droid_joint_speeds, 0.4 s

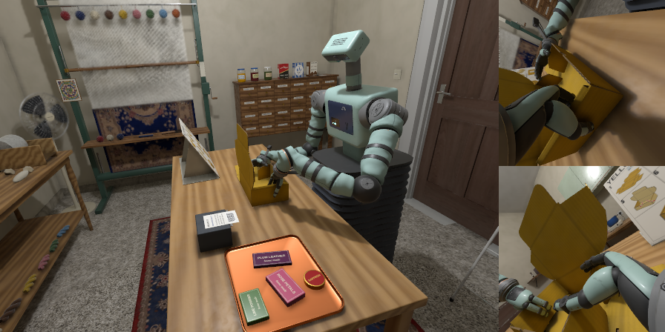R joints 10 12 -1 96 117 -56 13, 476 -107 79, 0 100 0, 99 0 11, 71, tips 23 -1 105, 18 82 106, 7 84 105. L joints 43 39 -37 108 84 -88 -14, 471 101 39, 26 14 -95, -2 99 14, 18, tips 12 -26 104, 17 -57 105, 3 -57 105. Torso joints 213. Base. Camera 788 999 576, -22 -90 -39, -96 26 -6

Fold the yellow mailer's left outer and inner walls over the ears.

[0.00, 0.00, 0.00, 0.00, 0.00, 0.00, 0.00, 0.11, 0.000, 0.000, 0.000, 0.000, 0.000, 0.000, 0.000, 0.000, 0.000, -0.28, 0.00, 0.32, -0.08, 0.35, 0.36, -0.68, 1.00, 0.001, -0.006, -0.004, 0.000, 0.002, -0.003, 0.000, 0.000, 0.000, 0.000, 0.000, 0.000, 0.000]
